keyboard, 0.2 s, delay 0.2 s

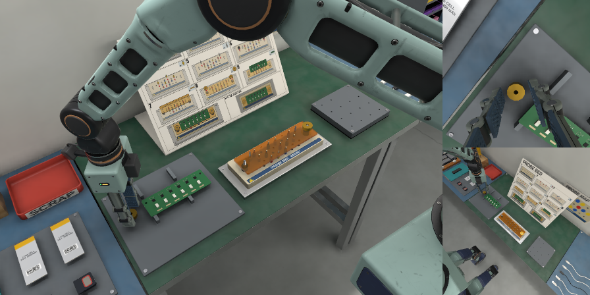R -232 656 446, 0 100 0, 2 0 100, 39. Base. Camera 690, -4 72 69, 100 5 0

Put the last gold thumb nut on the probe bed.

> x22
